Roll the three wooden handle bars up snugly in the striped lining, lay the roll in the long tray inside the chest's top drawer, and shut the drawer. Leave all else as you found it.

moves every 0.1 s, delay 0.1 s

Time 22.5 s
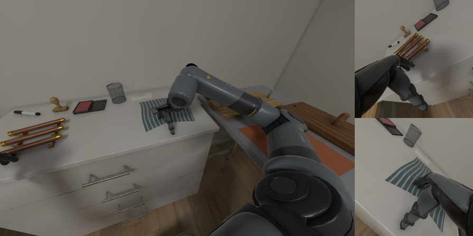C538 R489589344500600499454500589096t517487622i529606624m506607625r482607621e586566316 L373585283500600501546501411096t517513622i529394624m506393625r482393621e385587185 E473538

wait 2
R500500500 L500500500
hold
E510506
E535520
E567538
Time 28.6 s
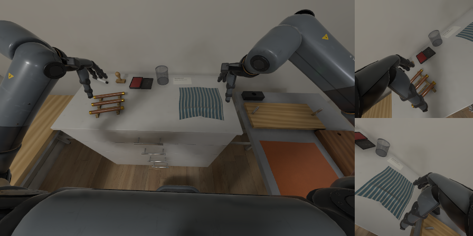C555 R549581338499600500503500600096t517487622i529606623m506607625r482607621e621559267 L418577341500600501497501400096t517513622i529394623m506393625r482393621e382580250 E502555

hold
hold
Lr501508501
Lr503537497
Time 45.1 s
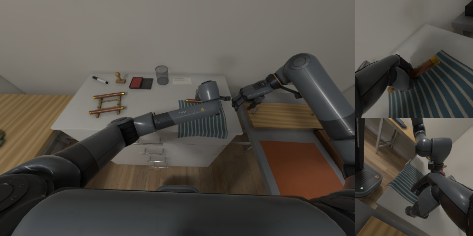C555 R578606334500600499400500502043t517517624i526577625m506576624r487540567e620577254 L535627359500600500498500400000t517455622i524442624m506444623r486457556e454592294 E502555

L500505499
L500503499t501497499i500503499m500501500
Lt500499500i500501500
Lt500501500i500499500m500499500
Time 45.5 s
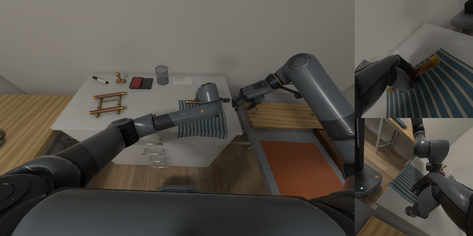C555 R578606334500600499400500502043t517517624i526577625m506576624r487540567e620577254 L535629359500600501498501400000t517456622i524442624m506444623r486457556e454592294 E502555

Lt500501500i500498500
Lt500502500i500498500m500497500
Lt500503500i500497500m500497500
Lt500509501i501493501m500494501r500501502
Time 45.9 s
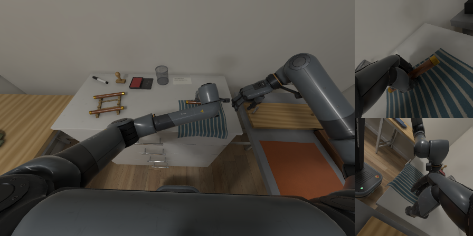C555 R578606334500600499400500502043t517517624i526577625m506576624r487540567e620577254 L535629359500600500498500400000t516457622i525441623m506441623r486457556e454592294 E502555

Lt500520501i501485501m500489501r500501505
Lt500523501i502483501m500488501r500501505
Lt500521501i501484501m500489501r500501506
Lt500516500r500501505
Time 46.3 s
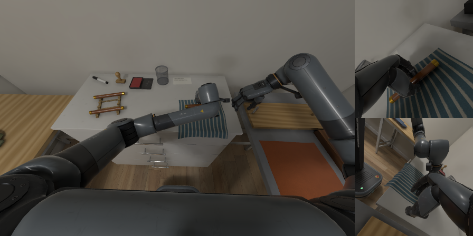C555 R578606334500600499400500502043t517517624i526577625m506576624r487540567e620577254 L535629359500600500498500400032t517477623i526426624m506429624r487459562e454592294 E502555

Lt500506501i500496501m500499501r500501505
Lt500497501i500503501m500502501
Lm500503500
Lt500493500i500505500
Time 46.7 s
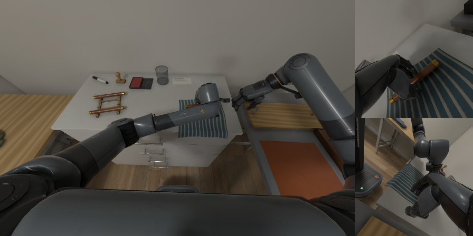C555 R578606334500600499400500502043t517517624i526577625m506576624r487540567e620577254 L535628359500600501498501400037t517481624i526425625m506429625r487460567e454592294 E502555

Lt500498500i500502500
Lt501494499i500503499m500503499r500500499
Lt501491498i500505499m500505499r500500497
L499501501t501489498i500505499m500505499
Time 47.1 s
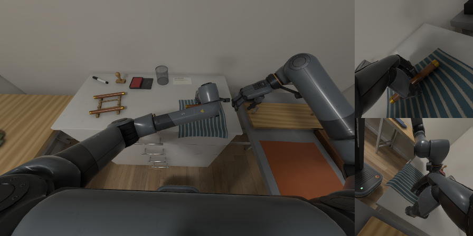C555 R578606334500600499400500502043t517517624i526577625m506576624r487540567e620577254 L535629359500600500498500400029t517476623i526429624m506433624r487460566e454592294 E502555

L500497501i500504499m500504499r500500497
L499490500t500495499i500503499m500503499r500500497
L494481500t499504501i500499501m500500501r500500497
L487476502500499500500e489493507
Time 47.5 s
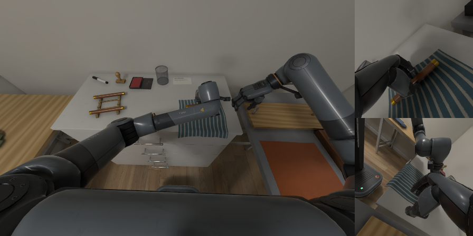C555 R578606334499600499400499502043t517517624i526577625m506576624r487540567e620577254 L534624359500600500498500400020t517470622i525432624m506435624r487460562e453592294 E502555

L474479504500498500500t500506501i500497501m500497501r500500501e478492508
L462485505500498500500t500507501i500496500m500493500r500500504e468497503
L453489507499498500500t500508501i501494500m500491500r500500505
L449492507499498500500m500493500r500500504
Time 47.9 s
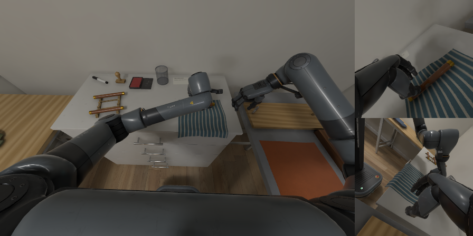C555 R578606334499600499400499502043t517517624i526577625m506576624r487540567e620577254 L519617361500600500501500400033t517478624i526428625m506429624r487460565e440590295 E502555

L448492507500498501500
L448492507500497501500
L448492507499497500500e464497490
L448493507499498500500e464495489
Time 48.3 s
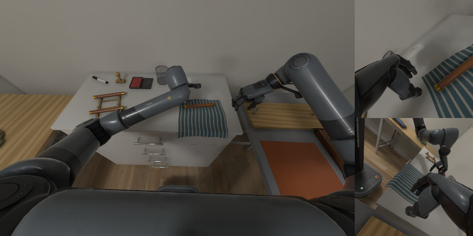C555 R578606334499600499400499502043t517517624i526577625m506576624r487540567e620577254 L496613364500600500504500400040t517481624i526425625m506425625r487460567e424591291 E502555

L448493507500498500500e466495487
L448492507500497500500
L448492508500497500500
L448494508499498500500
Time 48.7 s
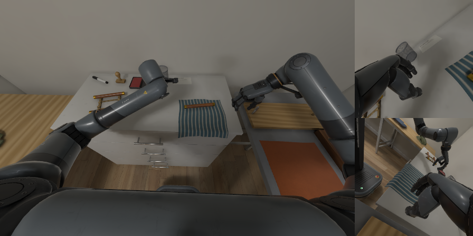C555 R578606334499600499400499502043t517517624i526577625m506576624r487540567e620577254 L473610367500600501508501400040t517481624i526425625m506425625r487460567e410589284 E502555

L448498507499498500500
L448501507500497501500
L448503507500497501500
L448504507500497500500e478491482
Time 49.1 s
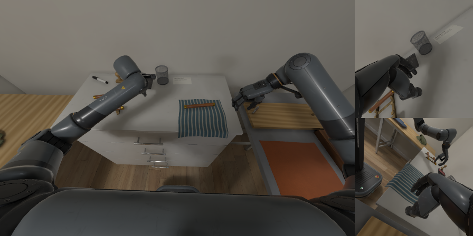C555 R578606334499600499400499502043t517517624i526577625m506576624r487540567e620577254 L450610370500600500512500401040t517481624i526425625m506425625r487460567e399586276 E502555

L448505507500497500500e479490482
L447505507500498500500
L447505507500498500500
L448505507500497500500
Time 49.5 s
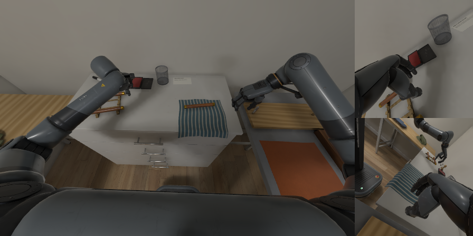C555 R578606334499600499400499502043t517517624i526577625m506576624r487540567e620577254 L427612373500600500515500401040t517481624i526425625m506425625r487460567e391582269 E502555

L448505507500497500500
L448504507500498500500
L450504507500498500500
L455504506500497500500
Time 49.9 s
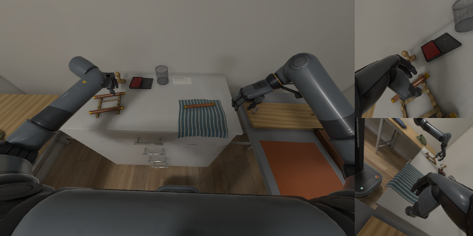C555 R578606334499600499400499502043t517517624i526577625m506576624r487540567e620577254 L404613376501600500518499402040t517481624i526425625m506425625r487460567e387579265 E502555

L466503504
L478502503501499501500
L490501501
L497500500
